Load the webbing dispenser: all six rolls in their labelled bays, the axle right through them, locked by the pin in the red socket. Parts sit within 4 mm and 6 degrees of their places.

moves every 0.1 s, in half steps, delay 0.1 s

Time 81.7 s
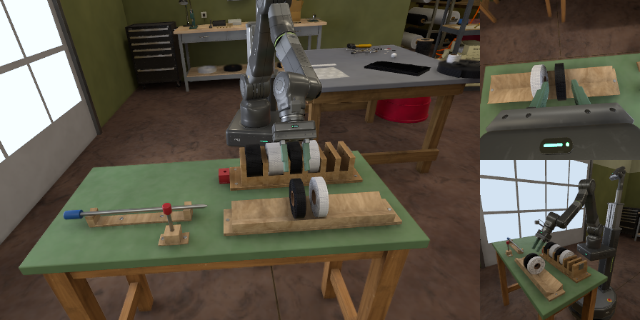C531 R535608411502580440400500495045e529508521

R499512496500500500491
R500526488
R501536482
R499536482498500498500
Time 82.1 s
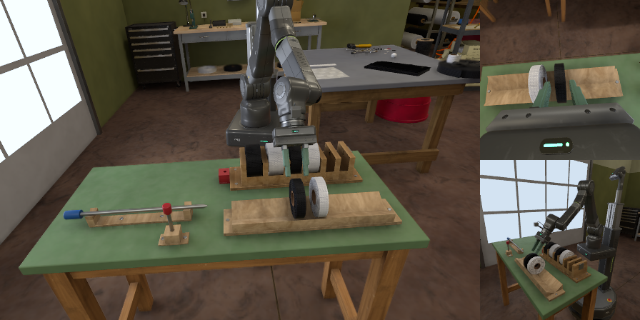C531 R535612409502580440400500495036e529509519

R499530486
R500522492
R501512496
hold
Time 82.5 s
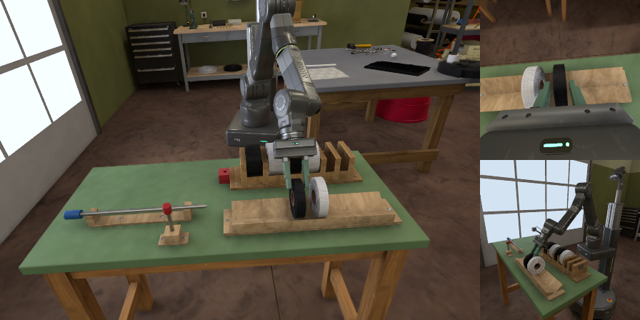C531 R535619406503580440400500495036e530514513

hold
hold
R498498502500500500482
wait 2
R499498504
